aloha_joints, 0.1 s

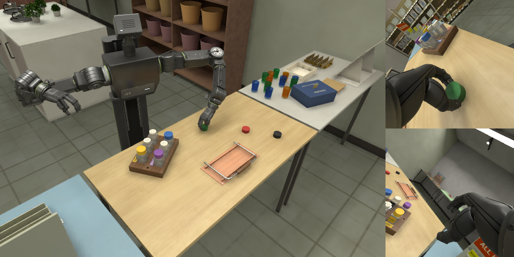R joints 141 103 -103 115 121 -65 -21, 400 -363 353, 38 32 -87, 67 55 50, 55, tips 12 6 104, 20 73 105, 5 73 105, -8 34 55, -18 33 50. L joints 94 88 -117 120 110 -45 -56, 370 291 25, 0 0 -100, -30 95 0, 39, tips 13 -13 105, 20 -64 105, 5 -65 105, -8 -34 48, -18 -34 43. Torso joints 654. Base. Camera 1409 -392 970, -68 40 -61, 49 87 2
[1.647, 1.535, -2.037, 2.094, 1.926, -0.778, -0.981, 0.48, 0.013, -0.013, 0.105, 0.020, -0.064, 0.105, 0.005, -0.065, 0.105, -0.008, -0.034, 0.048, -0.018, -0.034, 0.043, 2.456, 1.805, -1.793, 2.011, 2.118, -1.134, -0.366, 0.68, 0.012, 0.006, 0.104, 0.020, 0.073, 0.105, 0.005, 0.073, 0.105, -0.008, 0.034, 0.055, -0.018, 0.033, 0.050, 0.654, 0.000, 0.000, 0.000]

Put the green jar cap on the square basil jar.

[1.681, 1.520, -1.999, 2.154, 1.843, -0.778, -0.774, 0.27, 0.016, -0.045, 0.095, 0.018, -0.048, 0.101, 0.004, -0.050, 0.100, -0.009, -0.035, 0.048, -0.018, -0.034, 0.044, 2.456, 1.806, -1.793, 2.011, 2.118, -1.135, -0.367, 0.67, 0.012, 0.006, 0.104, 0.020, 0.073, 0.105, 0.005, 0.074, 0.105, -0.008, 0.034, 0.054, -0.018, 0.033, 0.050, 0.654, 0.000, 0.000, 0.000]
